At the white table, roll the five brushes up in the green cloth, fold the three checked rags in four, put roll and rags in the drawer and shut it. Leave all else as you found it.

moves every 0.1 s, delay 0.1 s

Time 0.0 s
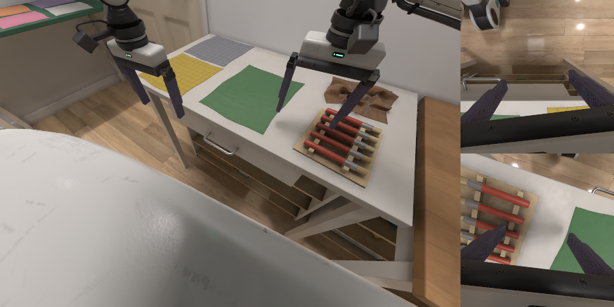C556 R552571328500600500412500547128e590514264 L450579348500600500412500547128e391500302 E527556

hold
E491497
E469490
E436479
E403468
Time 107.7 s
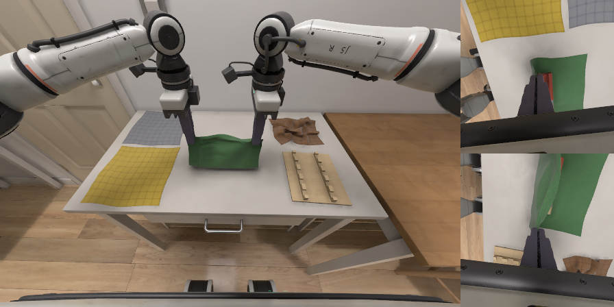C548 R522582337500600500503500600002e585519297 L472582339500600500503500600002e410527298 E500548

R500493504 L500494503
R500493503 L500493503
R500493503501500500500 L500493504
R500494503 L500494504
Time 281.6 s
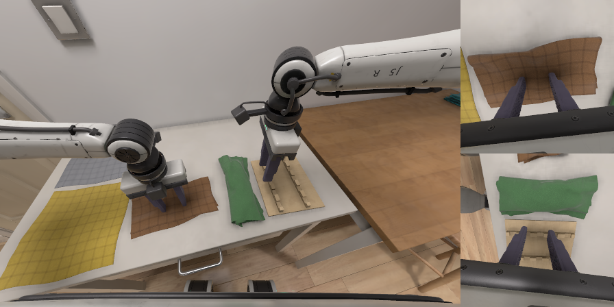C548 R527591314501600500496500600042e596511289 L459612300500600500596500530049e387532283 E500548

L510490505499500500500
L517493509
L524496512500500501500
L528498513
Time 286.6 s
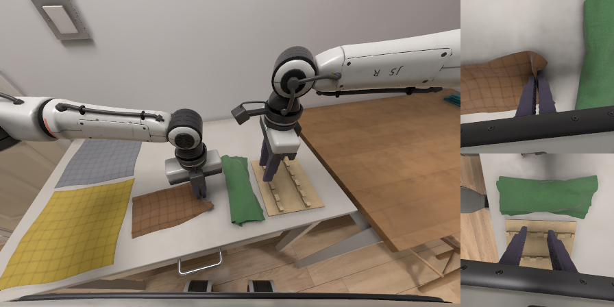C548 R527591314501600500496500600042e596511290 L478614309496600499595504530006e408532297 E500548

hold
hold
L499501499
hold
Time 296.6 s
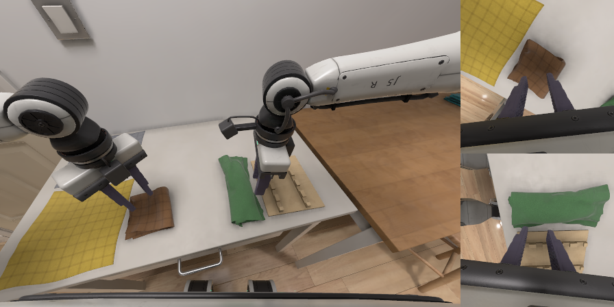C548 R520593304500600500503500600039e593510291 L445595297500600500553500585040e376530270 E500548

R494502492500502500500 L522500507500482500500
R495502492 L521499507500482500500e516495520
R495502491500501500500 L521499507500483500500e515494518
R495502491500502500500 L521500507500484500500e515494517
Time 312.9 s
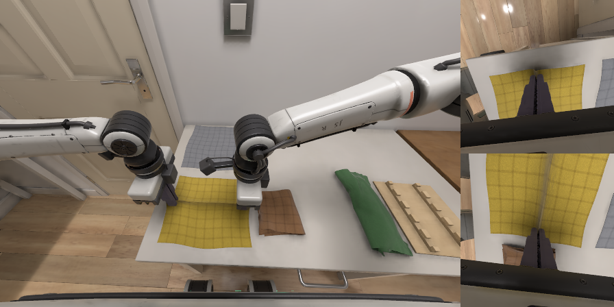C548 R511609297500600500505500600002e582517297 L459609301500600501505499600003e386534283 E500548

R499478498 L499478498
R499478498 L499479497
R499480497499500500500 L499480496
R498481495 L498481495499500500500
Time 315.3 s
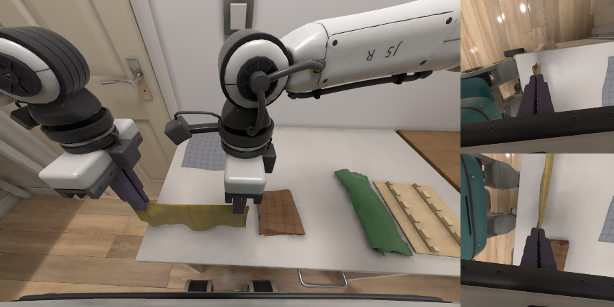C548 R506581284499599489505511599002e581505294 L453581286500599489505511599003e381522275 E500548

hold
hold
L500501500
R500502499 L500502500
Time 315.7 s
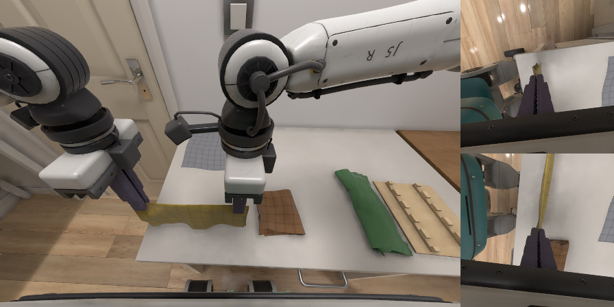C548 R506581284499599489505511599002e581505294 L453581286500599489505511599003e381522275 E500548

R500504499 L500504500
R500507499499500500500e498499500 L500507499499500501500
R500510499498500500500e498502501 L500510500
R499511501498500500500e498507503 L500511502498500500500
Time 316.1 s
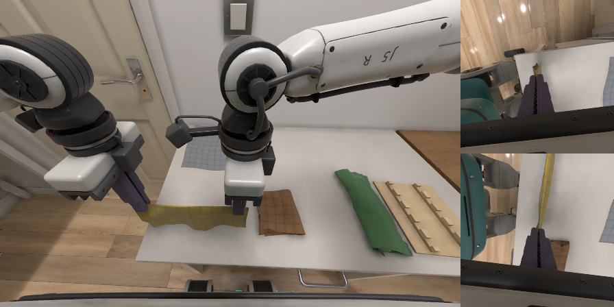C548 R506583283499599489505511599002e581505294 L453583286499599489505511599003e381523276 E500548

R499511504497500500500 L500511504497501500500
R500509507496500500500 L500510507496500500500
R501509509495500500500 L500509510495500500500
R501509511495500500500 L500509511495500500500
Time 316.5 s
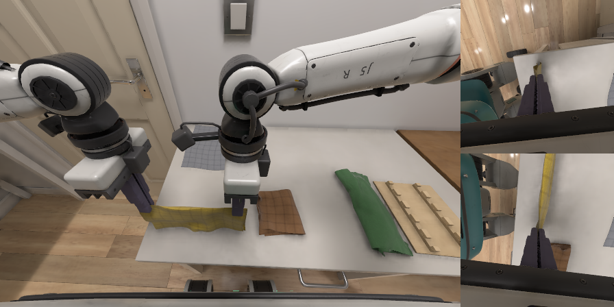C548 R505587285499599484505516599002e580509295 L453587288499599484505516599003e382525278 E500548

R500509512495500500500 L501510511495500500500
R500510512496500500500 L501510512495500501500
R501510512496500500500 L500509513496500501500
R501510513495500501500 L500510513496500500500
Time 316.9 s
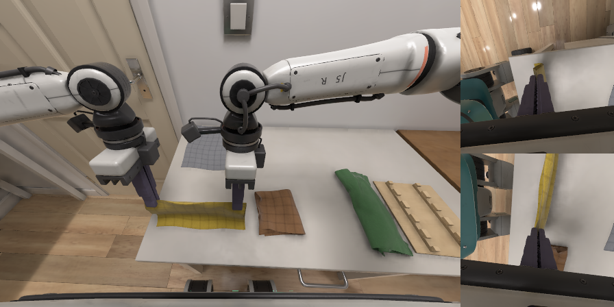C548 R506591290499597476505524597002e580514297 L454591293498597476505524597003e385528281 E500548

R500510513495500501500 L500510513496500500500
R501510513496500500500 L501510513496500500500
R501510513496500500500 L501510513496500500500
R500511513496500500500 L501511513496500500500
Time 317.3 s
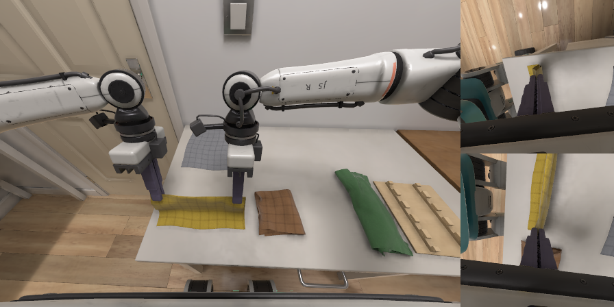C548 R506596296498595469505531595002e579520299 L454596298498595469505531595003e388531285 E500548

R500511512496500500500 L500511512496500500500
R500511511496500500500 L500511511496500500500
R500511511496501500500 L500511511496500501500
R501511511497500500500 L500511511497500501500
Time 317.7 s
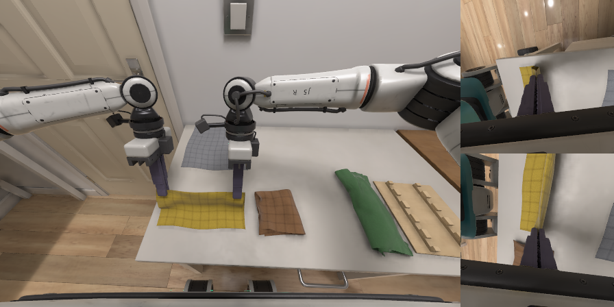C548 R506600301498593463504537593002e577525300 L454601304498593463505537593003e392534288 E500548

R501512511497500500500 L501511511497500500500e509502507
R500512511496500500500 L501512511497500500500
R500511511496500500500 L501511511497500500500
R501510510497500500500 L500511510496500500500
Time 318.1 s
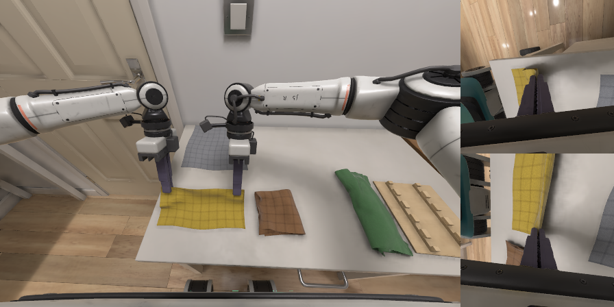C548 R507606306498590457505543590002e574530301 L455606309497591458505542591003e397536292 E500548

R501509508498500500500 L500509509497500500500
R500507506498500500500 L500507506498500500500
R500504504 L500504504
R500502502
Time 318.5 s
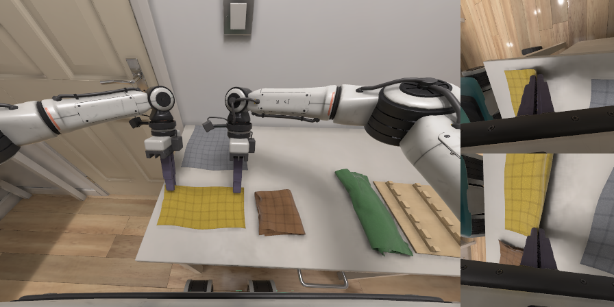C548 R507609310498589454505546588002e570534302 L455610313497588453505547588003e401539294 E500548

hold
hold
hold
R500500500499500500520 L500500500499500500520
hold
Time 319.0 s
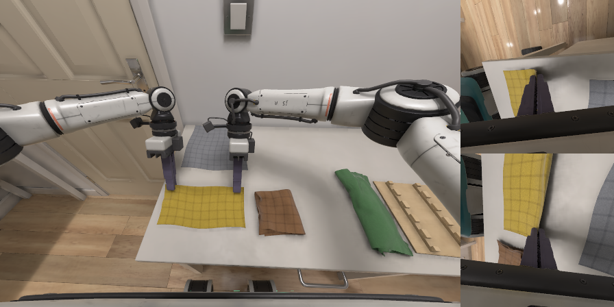C548 R507610310498588453505547588002e570534302 L455610313497588453505547588003e402539294 E500548

L500500500500500500500
hold
hold
hold
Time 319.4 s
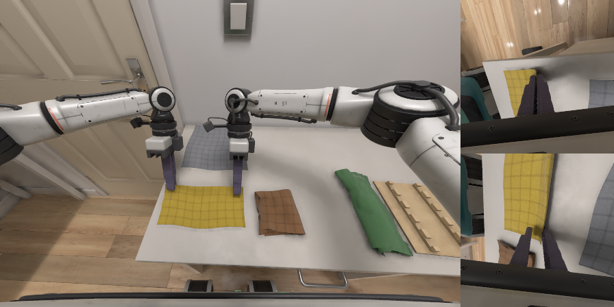C548 R507610310498588453505547588022e570535302 L455610313497588453505547588003e402539294 E500548

hold
hold
hold
hold
R500499501501500500518 L500500501500500500526
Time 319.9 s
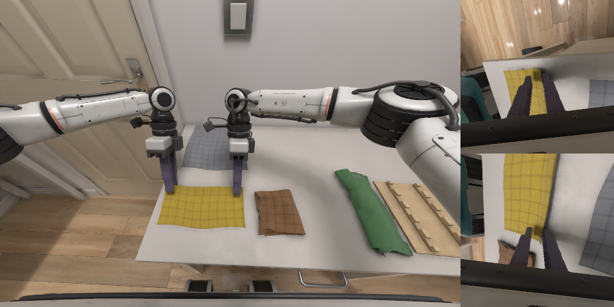C548 R507610310498588453505547588022e570535302 L455610313497588453505547588023e402539294 E500548

R500499502 L500499502
R500497505501500500500 L500497504502500500500
R500496507502500500500 L501496507503500500500
R501494509504500500500 L501494509503500500500
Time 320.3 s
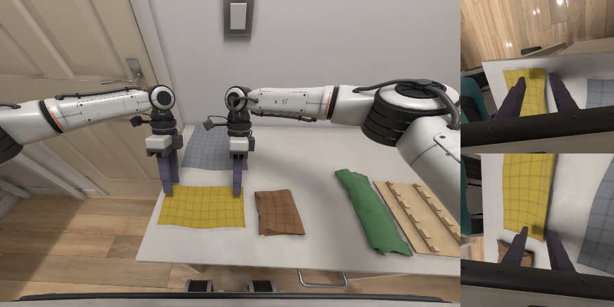C548 R507609312498589454505546589040e570534302 L455609314497589455505545589049e402539294 E500548

R503493511505500500500 L502493510504501500500
R506491510505500500500 L505492508505504498500
R511489506505500500500 L509491504506508497500
R516488502506500500500 L512491499507511496500
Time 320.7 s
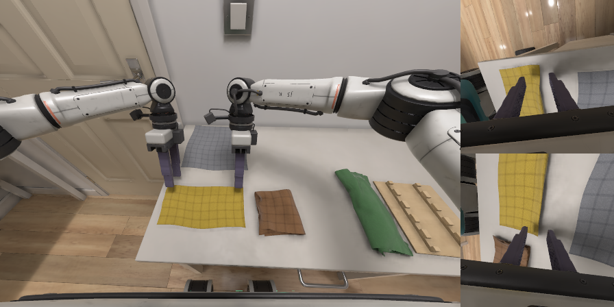C548 R509605316498592461505539592040e571531302 L457606318497592461509539591049e403537295 E500548

R520488500506500500500 L515490496507513495500
R521487499506500500500e526483492 L516490495507514495500
R522487499506500500500 L516490494507515495500
R522488499506500499500 L517491494507516495500
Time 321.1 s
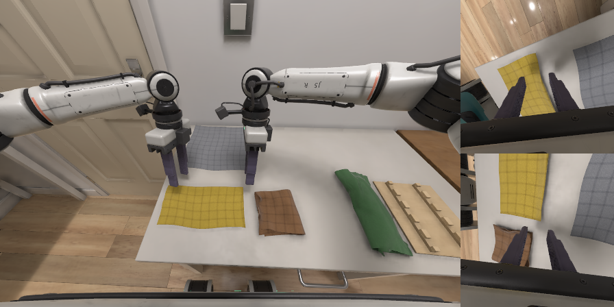C548 R518600316498595470505530595040e582525299 L463602316497596472531528591049e402535294 E500548

R521489500505500500500 L518493494506516495500
R521491500505500500500 L519496493504516496500e507496504
R522494501504500499500 L519499493504516497500e510494505
R521497501504500499500 L519501493503517498500e514497507
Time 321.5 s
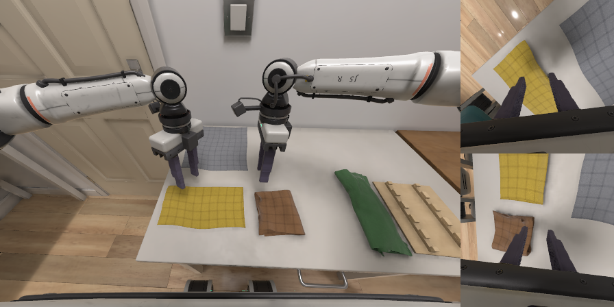C548 R528595316498598479505521598040e594520293 L472599313497598482556517581049e405532296 E500548

R521497501504500500500 L519502493502517499500
R521497501504500500500 L520502493503517499500
R521498501503500499500 L520503492503517498500
R521497502503500499500 L520502493503517498500
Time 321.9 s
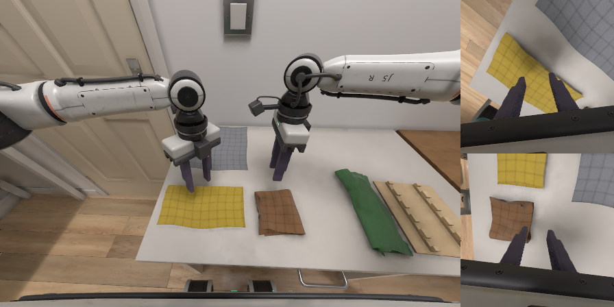C548 R536594316499599485505516599040e601519289 L479600310495599486574513566049e410532298 E500548

R521497501504500500500 L520502493503517498500
R521498501504500500500 L520503493503517498500
R521498501504500500500 L520503492502517499500
R521498502504500499500e515495486 L520503493502517499500
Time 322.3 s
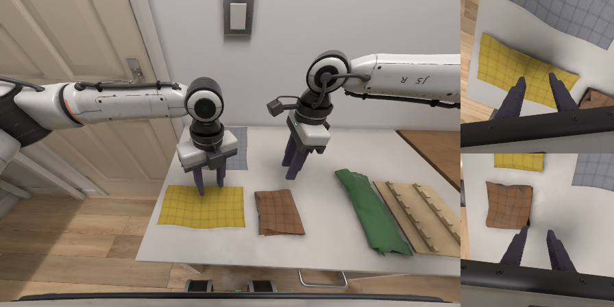C548 R547593316499600491505509599040e611519282 L490601306494600492590508542049e419533301 E500548

R521497502504500499500e514496486 L520502493503517498500
R520497502504500500500 L519502493503517498500
R520498501503500500500 L519503493503517498500
R519498501503500500500 L519504493502516499500
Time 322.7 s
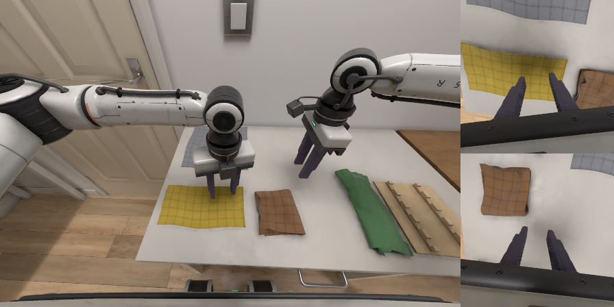C548 R556592317499600497505503600040e617518275 L498602303496600498598505517049e426533303 E500548

R517498502503500499500 L517506494502514499500
R513499502 L514508495501511499500
R509499502 L511510496500508499500
R506500503500500500500 L509511497500506500500
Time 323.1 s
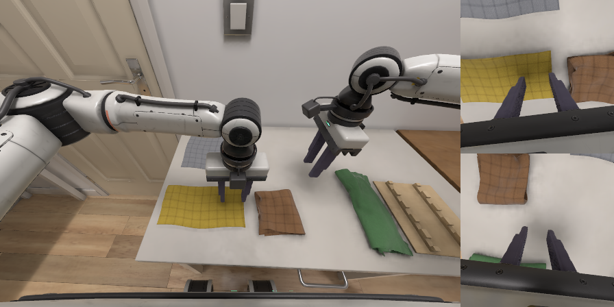C548 R562591318500600500505500600040e621519272 L504605301496600500600504500049e431534304 E500548

R504500502 L507509498500504500500
R503500501 L504505499
L502503499500501499500
Le500497500
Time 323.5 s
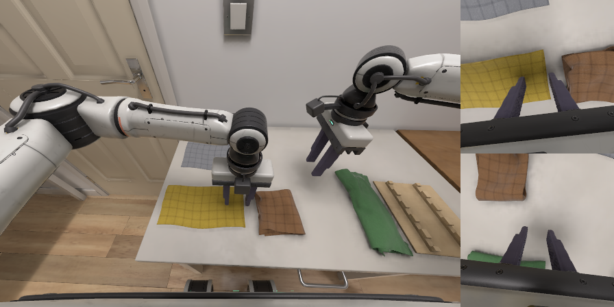C548 R563591318500600500505500600040e621519271 L507608300497600500600503495049e434537304 E500548

L500500500500500500500
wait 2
L500500500
L500501500
L500505500
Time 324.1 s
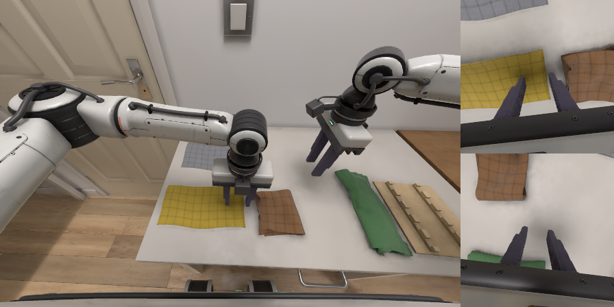C548 R563592318500600500505500600040e621519271 L507609300497600500600503495049e434536304 E500548

L499508499
L499509499
L499508500
L500506500
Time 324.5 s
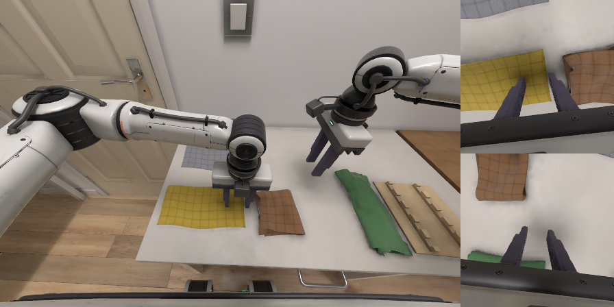C548 R563592318500600500505500600040e621519271 L506612300497600500600503495049e434537304 E500548

hold
L500501500
hold
hold
hold
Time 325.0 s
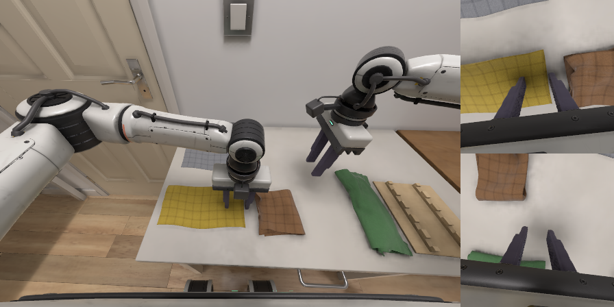C548 R563592318500600500505500600040e621519271 L506613300497600500600503495049e434538304 E500548

hold
L500502500
hold
hold
L500501500
L500502500
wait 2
L499502500500500500492
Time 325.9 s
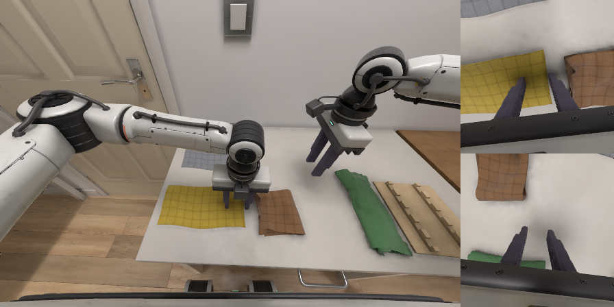C548 R563592318500600500505500600040e621519271 L506614300497600500600503495049e434539304 E500548

L496502500
L494502500
L493502500500500500492
L493502500500500500492
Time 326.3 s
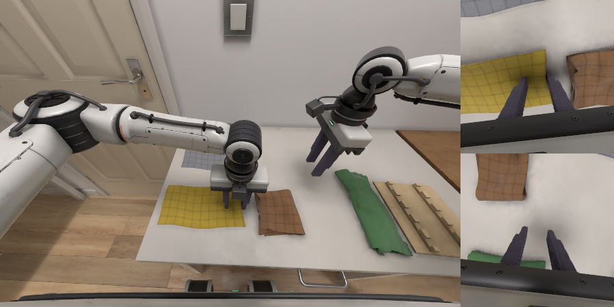C548 R563592318500600500505500600040e621519271 L505614300497600500600503495037e433539304 E500548

L493503500500500500492
L494503500500500500492
L496503500500500500492
L498503501500500500492
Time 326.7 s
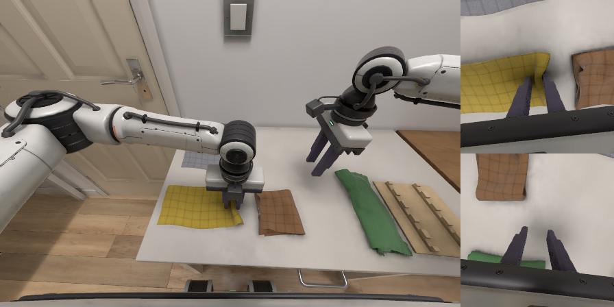C548 R563592318500600500505500600040e621519271 L502614300497600501600503495021e430539304 E500548

L500503500500500500492
L500503500500500500493
hold
L500502500500500500495
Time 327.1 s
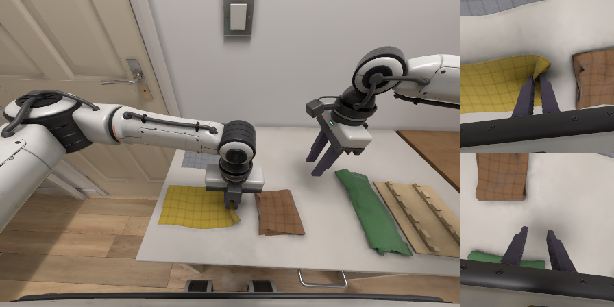C548 R563592318500600500505500600040e621519271 L502614300496600501600504495012e430539304 E500548

hold
L500503500500500500495
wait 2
L500501500
L499501500
L499499500500500499500
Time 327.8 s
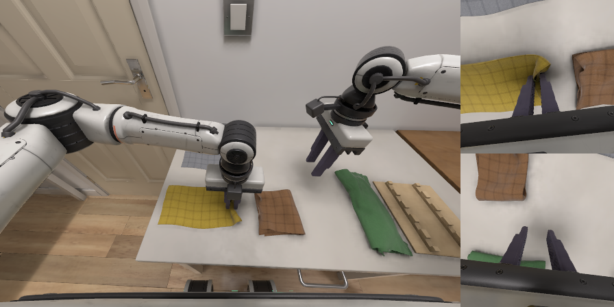C548 R563592318500600500505500600040e621519271 L502614300496600501600504495012e430538304 E500548

L498496500499500498500
L498493500499500498500
L498491500500500498500
L498490500500500497500
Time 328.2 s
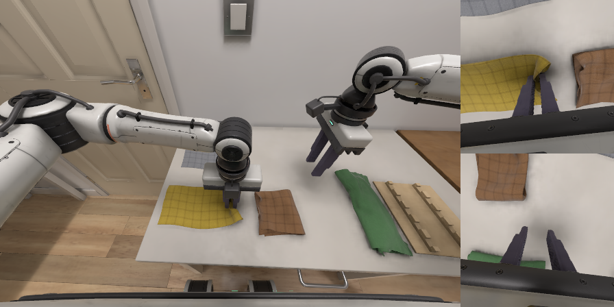C548 R563591318500600500505500600040e621519271 L502612300499600500600501495012e428538303 E500548

L498490500500500497500
L498491500499500498500
L499493500499500498500
L499496500
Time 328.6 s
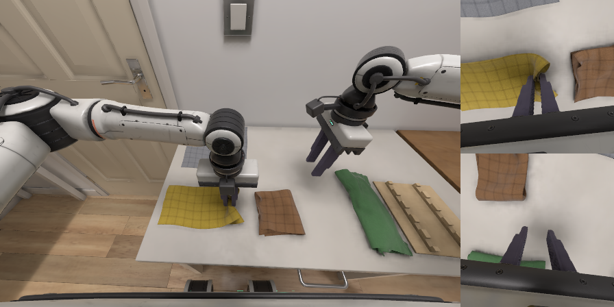C548 R563591318500600500505500600040e621519271 L501608300503600500600497495012e424537303 E500548

hold
hold
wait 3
L501501500
L503503500501500501500
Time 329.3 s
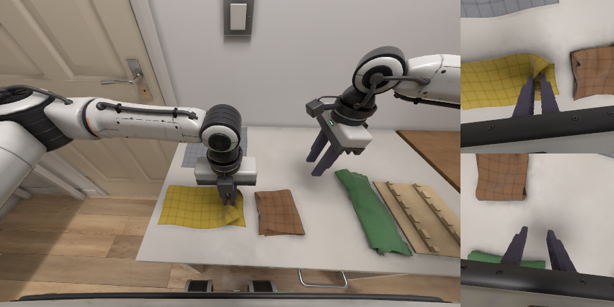C548 R563591318500600500505500600040e621519271 L501607300504600499600496495012e423536303 E500548

L504506500501500503500
L505508500500500503500
L506509500500500503500
L506508500501500503500
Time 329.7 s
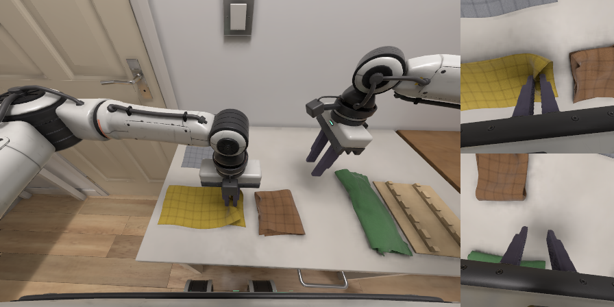C548 R563592318500600500505500600040e621519271 L502609300500600500600500495012e427537303 E500548

L505506500501500503500
L503504500
hold
hold
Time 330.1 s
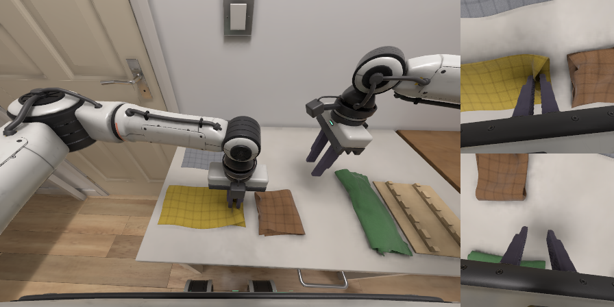C548 R563592318500600500505500600040e621519271 L504612300496600501600504495012e432538304 E500548

hold
L504500500500500500540
L507499500500500500540
L508499499500500500540
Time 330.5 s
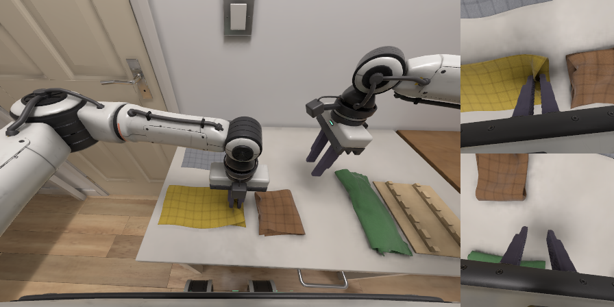C548 R563591318500600500505500600040e621519271 L506612300497600501600503495012e433538304 E500548

L507499499500500500540
L505500500500500500538
hold
hold
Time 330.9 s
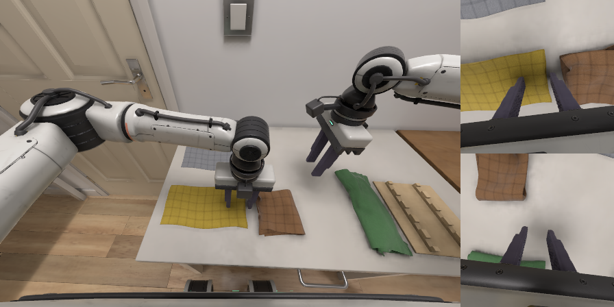C548 R563592318500600500505500600040e621519271 L508612299496600501600504495052e436538304 E500548

hold
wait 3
L499500500
L498502500
L498503500
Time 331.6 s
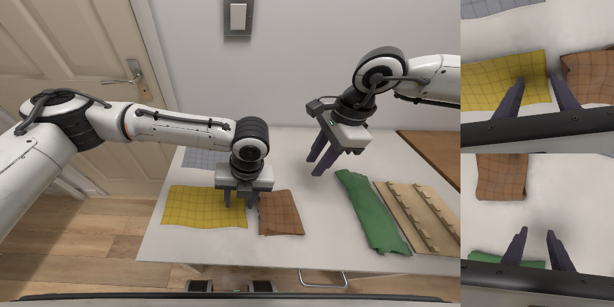C548 R563592318500600500505500600040e621519271 L508612299497600501600503495054e435538304 E500548

L498503500499500500500
L498503500
L498503500
L499501499500500499500
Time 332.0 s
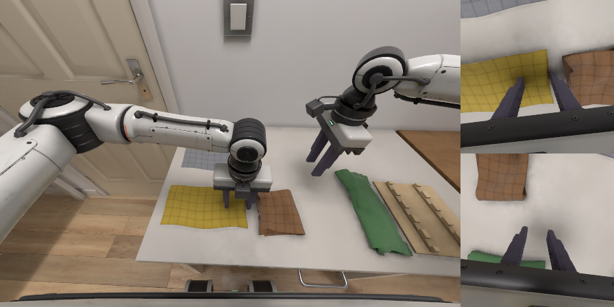C548 R563592318500600500505500600040e621519271 L507613299497600500600503495054e435539304 E500548

hold
L500500500
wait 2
L500501500
L500502500
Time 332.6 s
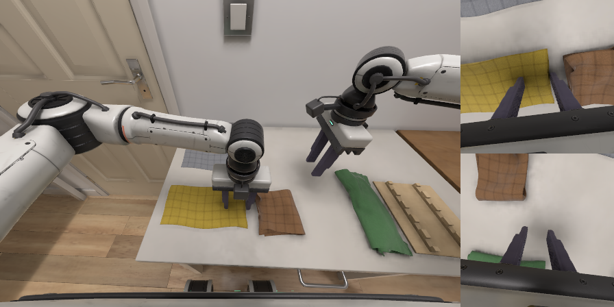C548 R563592318500600500505500600040e621519271 L507613299497600500600503495054e434539304 E500548

L500503500
L500503500
L500504500
hold
L501503500
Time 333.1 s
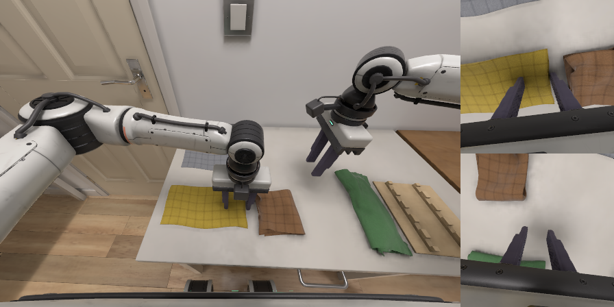C548 R563591318500600500505500600040e621519271 L507614299497600500600503495055e434540304 E500548

L502503500
L504503500
L505503500
L505503500
hold
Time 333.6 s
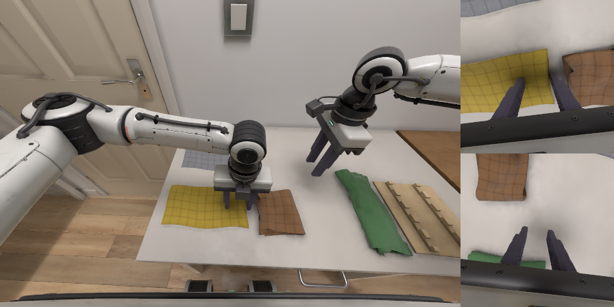C548 R563591318500600500505500600040e622519271 L508614299497600500600503495054e435540304 E500548

hold
L502503500500500500492
L499503500
L496503500
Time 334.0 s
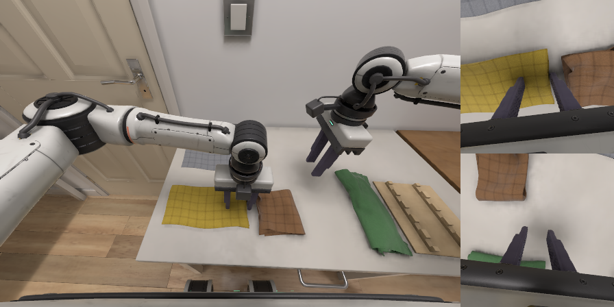C548 R563591318500600500505500600040e622519271 L508614299497600500600503495054e435540304 E500548

L493502500
L491503500
L491503501500500499492
L491503501
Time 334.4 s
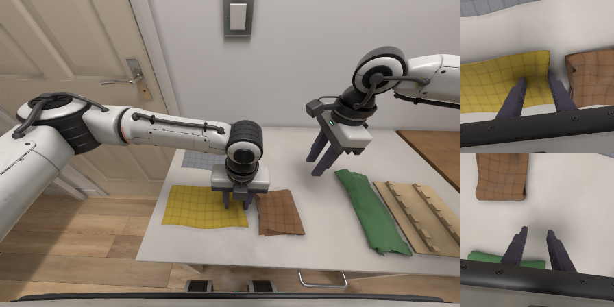C548 R563591318500600500505500600040e621519271 L506614299497600500600503495046e433540304 E500548

L495503500500500500492
hold
L500503500499500500492
hold
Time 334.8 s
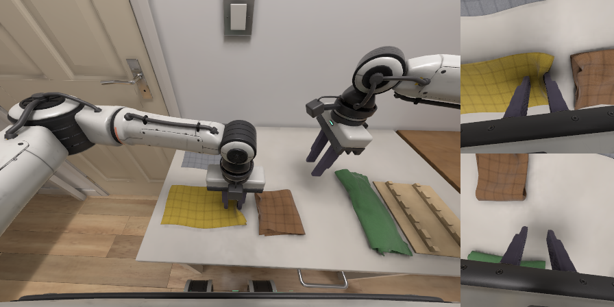C548 R563591318500600500505500600040e621519271 L503614300497600501600503495030e431540304 E500548

L500503500500500500492
hold
L499503499500500500494
hold
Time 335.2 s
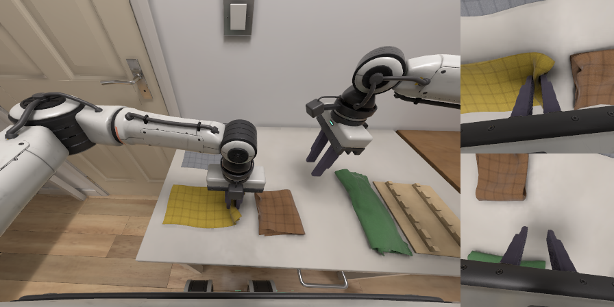C548 R563591318500600500505500600040e621519271 L504614300497600500600503495010e431540304 E500548

L498503500500500500496
hold
L498503500499500500497
hold
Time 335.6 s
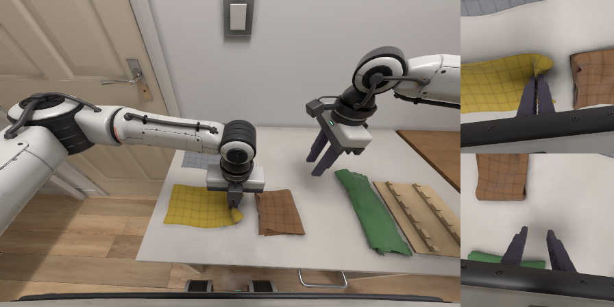C548 R563591318500600500505500600040e621519271 L503614300498600500600502495004e430540304 E500548

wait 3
L499501500
L498501500
L498498500500500499500
L497493500500500498500
